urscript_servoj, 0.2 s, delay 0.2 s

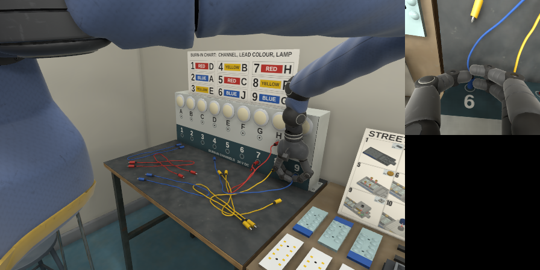R joints 96 64 -121 99 -60 -10 57, 724 -558 47, 14 -7 -99, 40 92 -1, 0, tips 0 -13 160, 15 3 159, -15 12 160. Torso joints 776. Base. Camera -148 -495 511, 89 31 -33, 32 -95 -1
servoj([1.6791, 1.1219, -2.1166, 1.7328, -1.0416, -0.1699, 0.9906])
rq_move(255)
set_thumb([0.000, -0.013, 0.160])
set_index([0.015, 0.003, 0.159])
set_middle([-0.015, 0.012, 0.160])
set_torso([0.776])
set_base([0.000, 0.000, 0.0000])

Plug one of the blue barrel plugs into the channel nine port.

servoj([1.6769, 1.1170, -2.1127, 1.7188, -1.0399, -0.1652, 0.9845])
set_thumb([0.000, 0.000, 0.151])
set_index([0.015, -0.005, 0.155])
set_middle([-0.015, 0.001, 0.155])
set_base([0.000, 0.000, 0.0003])
